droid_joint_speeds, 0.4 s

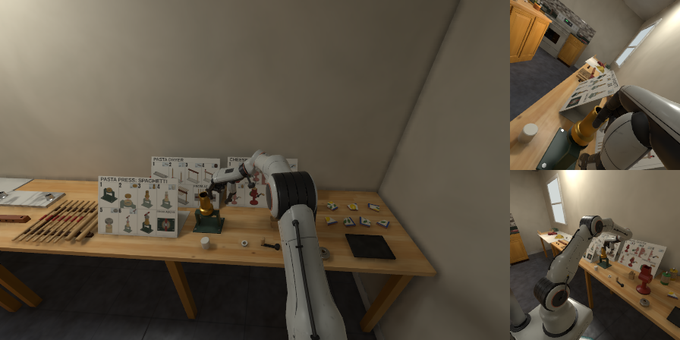R joints 8 44 70 38 78 -126, 773 109 199, 11 28 -95, 33 90 30, 36, tips 21 24 177, 21 100 177, 9 62 105, -14 58 94, -30 55 85. Torso joints 504. Base. Camera 28 131 813, 82 -23 -53, -27 -96 0

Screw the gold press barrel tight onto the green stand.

[-0.25, 0.08, -0.32, -0.43, -0.02, 0.46, 0.71, 0.000, 0.000, 0.000, 0.000, 0.014, 0.002, 0.000, 0.000, 0.000, 0.000, 0.000, 0.000, 0.000, 0.000, 0.000, 0.000, -0.001, 0.001, 0.002]
